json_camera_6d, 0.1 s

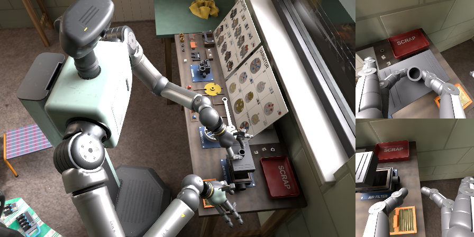R 214 315 1129, 70 36 62, 8 82 -57, 27, tips 0 -24 145, 23 99 132, 0 21 146, -23 99 132. L 270 146 1213, 64 65 42, -41 74 -53, 22, tips 0 20 144, 23 -88 141, 0 -19 146, -23 -88 141. Base. Camera 1231, 0 -58 -82
{"right": {"position": [0.214, 0.315, 1.129], "rotation": [0.708, -0.450, -0.545, 0.083, 0.819, -0.568], "gripper": 0.027, "thumb": [0.000, -0.024, 0.145], "index": [0.023, 0.099, 0.132], "middle": [0.000, 0.021, 0.146], "ring": [-0.023, 0.099, 0.132]}, "left": {"position": [0.270, 0.146, 1.213], "rotation": [0.654, -0.165, -0.738, -0.407, 0.745, -0.528], "gripper": 0.022, "thumb": [0.000, 0.020, 0.144], "index": [0.023, -0.088, 0.141], "middle": [0.000, -0.019, 0.146], "ring": [-0.023, -0.088, 0.141]}, "base": [0.000, 0.000, 0.000]}

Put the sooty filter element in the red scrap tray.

{"right": {"position": [0.220, 0.293, 1.144], "rotation": [0.707, -0.451, -0.544, 0.084, 0.818, -0.569], "gripper": 0.028, "thumb": [0.000, -0.024, 0.145], "index": [0.023, 0.103, 0.128], "middle": [0.000, 0.022, 0.147], "ring": [-0.023, 0.103, 0.128]}, "left": {"position": [0.259, 0.102, 1.238], "rotation": [0.671, -0.197, -0.714, -0.351, 0.764, -0.541], "gripper": 0.007, "thumb": [0.000, -0.017, 0.122], "index": [0.023, -0.089, 0.140], "middle": [0.000, 0.032, 0.107], "ring": [-0.023, -0.089, 0.140]}, "base": [0.000, 0.000, 0.000]}
